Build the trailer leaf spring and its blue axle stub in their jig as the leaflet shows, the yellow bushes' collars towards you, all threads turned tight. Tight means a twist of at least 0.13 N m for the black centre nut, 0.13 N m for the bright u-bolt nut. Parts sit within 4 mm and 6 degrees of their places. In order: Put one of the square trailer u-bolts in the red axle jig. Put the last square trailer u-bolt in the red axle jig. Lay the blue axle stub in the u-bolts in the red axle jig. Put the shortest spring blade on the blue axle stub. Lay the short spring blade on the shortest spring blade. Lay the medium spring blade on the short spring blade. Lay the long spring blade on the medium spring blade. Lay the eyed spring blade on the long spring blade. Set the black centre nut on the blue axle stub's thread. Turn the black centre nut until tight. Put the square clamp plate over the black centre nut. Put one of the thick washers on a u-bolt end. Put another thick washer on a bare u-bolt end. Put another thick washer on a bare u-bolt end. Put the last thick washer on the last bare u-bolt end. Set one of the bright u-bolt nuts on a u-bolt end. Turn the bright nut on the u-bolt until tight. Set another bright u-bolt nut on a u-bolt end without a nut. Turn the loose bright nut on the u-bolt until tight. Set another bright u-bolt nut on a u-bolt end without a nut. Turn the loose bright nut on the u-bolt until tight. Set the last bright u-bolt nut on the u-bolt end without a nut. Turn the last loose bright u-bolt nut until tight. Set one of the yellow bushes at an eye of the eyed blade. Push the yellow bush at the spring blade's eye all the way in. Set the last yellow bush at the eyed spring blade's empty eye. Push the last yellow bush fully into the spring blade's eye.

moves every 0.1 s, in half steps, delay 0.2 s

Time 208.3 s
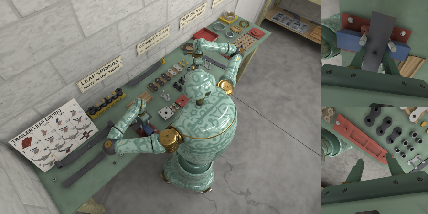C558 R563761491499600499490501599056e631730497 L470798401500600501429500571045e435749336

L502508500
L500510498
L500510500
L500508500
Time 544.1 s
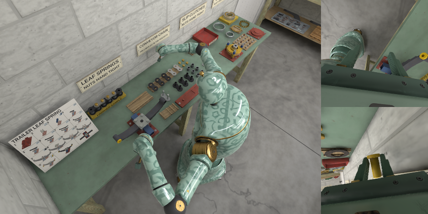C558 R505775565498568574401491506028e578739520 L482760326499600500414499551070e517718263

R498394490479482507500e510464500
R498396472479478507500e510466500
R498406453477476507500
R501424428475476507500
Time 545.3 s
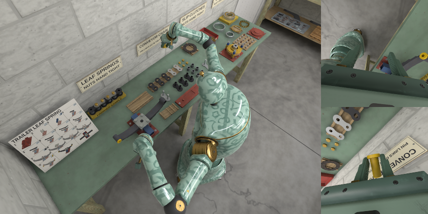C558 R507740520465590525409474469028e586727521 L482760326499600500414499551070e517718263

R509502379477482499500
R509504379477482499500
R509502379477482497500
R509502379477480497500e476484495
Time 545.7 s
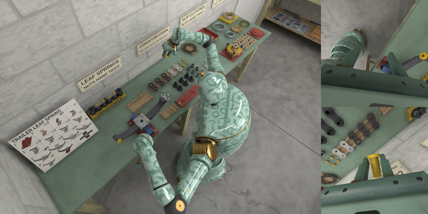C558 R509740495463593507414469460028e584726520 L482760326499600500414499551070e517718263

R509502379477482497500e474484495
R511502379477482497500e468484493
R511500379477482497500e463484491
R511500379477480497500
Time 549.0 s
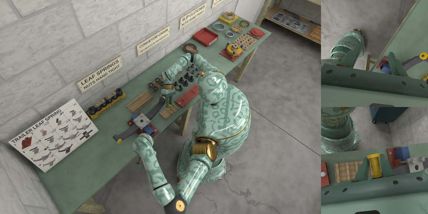C558 R515784423504575434438449440028e560752514 L482760326499600500414499551070e517718263

R494500509
R492498510
R488498511500500500500
R486500513
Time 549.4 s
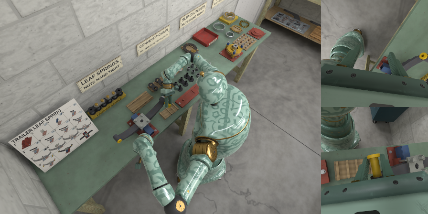C558 R514784424504575434439449439028e560752514 L482760326498600500414499551070e518718262

R483500516
R481498518
R481498516
R481498518
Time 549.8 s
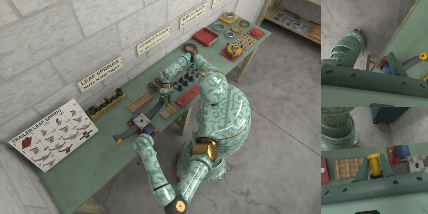C558 R514784425506574433439450439028e560752514 L482760326498600500414499551070e518718262

R481498518
R483498516
hold
hold
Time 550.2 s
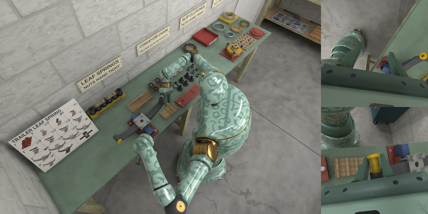C558 R513784426506574433439450439028e560752514 L482760326498600500414499551070e518718262

R491498508
R495498503501502504514
R496498503
R500496502
R502482508
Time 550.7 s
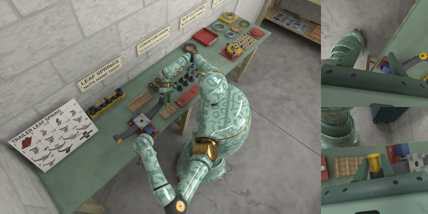C558 R512784427504574433439449439042e560752514 L482760326499600500414499551070e517718263

R499470516502504500500
R495470517507520492500
R492478512514538487540
R491488506519552482540
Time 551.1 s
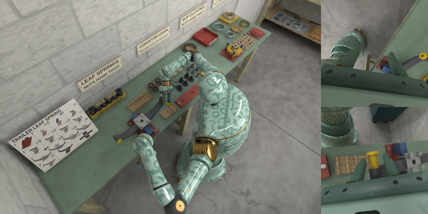C558 R512780429503575434437450441042e562749515 L482760326499600500414499551070e517718263

R491494506520558479540e495462503
R493498506520558479500e487460499
R493498504518558480500
R493498504518560480500
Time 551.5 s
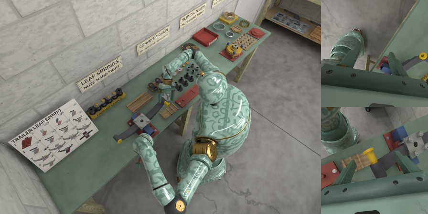C558 R510778431491583445413466463100e560741515 L482760326499600500414499551070e517718263

R493498506520560479500
R495498505520558479500
R497498505520558479500
R497498505520560479500
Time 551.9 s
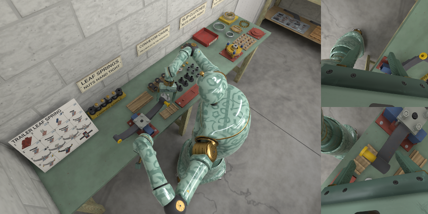C558 R508778432485591463401483500100e554733512 L482760326499600500414499551070e517718263

R499498504520560479500
R499498504520560479500
R501498504520558479500
R501500504519554482500
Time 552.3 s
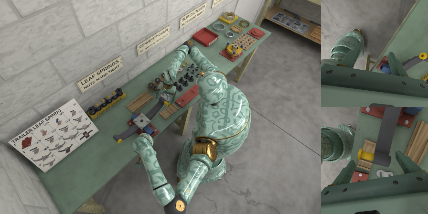C558 R508778432488598482408496540100e546723506 L482760326499600500414499551070e517718263

R501502504517548484500
R500518502512532489500
R498534498505514495500
R498538498500504498500
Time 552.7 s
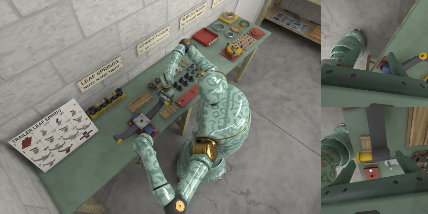C558 R508779433497600498429499570100e539715498 L482760326498600500414499551070e517718263

R500530500
R502516500
R502506500
hold
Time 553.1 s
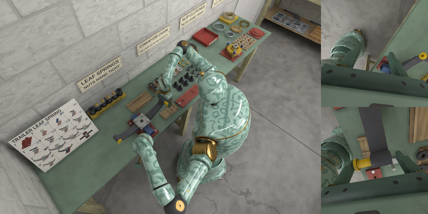C558 R507786433499600499431500573100e538719498 L482760326499600500414499551070e517718263

hold
R502498500500498500484
R502498502500498498475
R500500502500498498500
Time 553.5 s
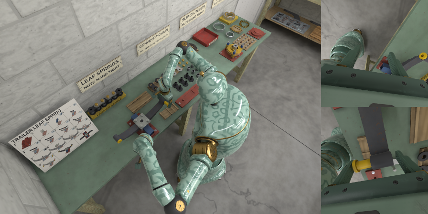C558 R507786433499600499431500572100e538719498 L482760326499600500414499551070e517718262

R497500505500500500490
R495500505
R497500505500500500489
R497500505
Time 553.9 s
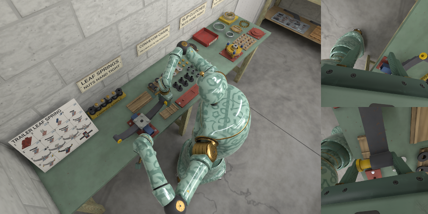C558 R507786433499600499430500572075e538719498 L482760326499600500414499551070e517718262

R499500504500500500489
R497500505
R497500505500500500489
R497500505
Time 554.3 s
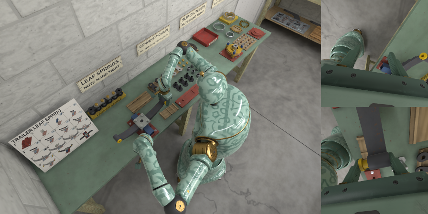C558 R506786434500600498430501572064e538719499 L482760326499600500414499551070e517718262

R498500502502500500490
hold
R502498500500500500460
R502500500500500502460
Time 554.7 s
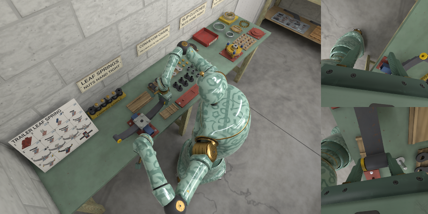C558 R506786435500600499430501571054e538719499 L482760326499600500414499551070e517718263

R504500497500500500490
R504500497500500500490
R504500497500500502490
hold
hold
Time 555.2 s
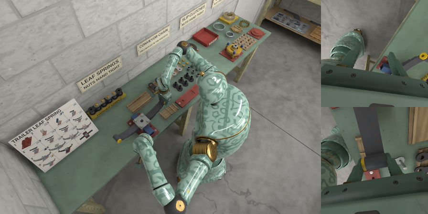C558 R506786435500600499430501572052e538719499 L482760326499600500414499551070e517718263

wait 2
R504500497500500500518
R504496497
R502482500
R500464502
R504438507500502502500
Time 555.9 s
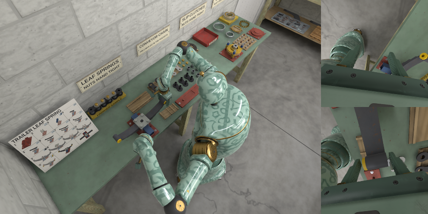C558 R506785434500600499430501572070e538719498 L482760326499600500414499551070e518718262

R508420517
R519428541500506500500
R531452569500508500500
R537472586500508500500
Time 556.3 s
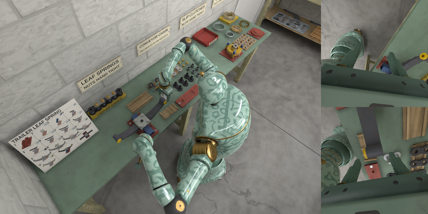C558 R508771439499600499432500573070e545711501 L482760326499600500414499551070e518718263

R540480592500508500500
R540484594502508498500
R540484594502508498500
R540484594502508498500
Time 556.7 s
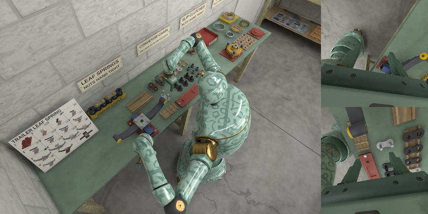C558 R515766457499600498436501577070e563713512 L482760326499600500414499551070e517718262

R540484592502508500500
R536486584502508500500
R530488575502506500500
R522492555
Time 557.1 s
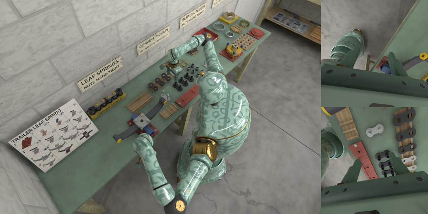C558 R523763475498600498440501580070e581719519 L482760326499600500414499551070e518718262

R515496534502502498500
R507498515
R501498506
R500500502500500500500
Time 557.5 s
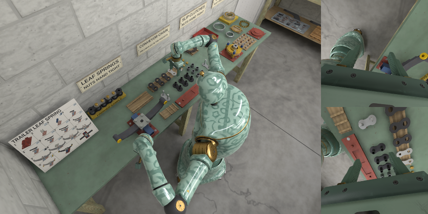C558 R526762483499600498441501581070e588722520 L482760326499600500414499551070e518718262

hold
R502500500
hold
hold
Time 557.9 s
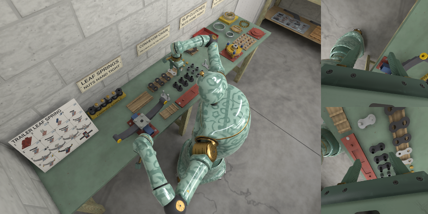C558 R526762484499600498441501581070e588723520 L482760326499600500414499551070e517718263

hold
hold
hold
hold
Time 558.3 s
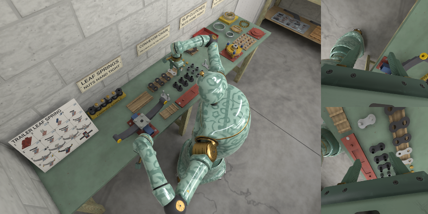C558 R526762484499600498441501581070e588722520 L482760326499600500414499551070e517718263

hold
hold
hold
hold
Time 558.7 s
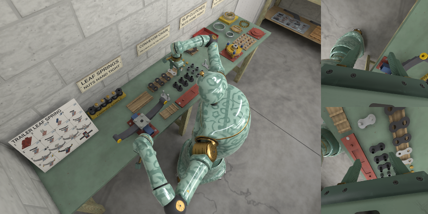C558 R526762484499600498441501581070e588722520 L482760326499600500414499551070e517718263

done
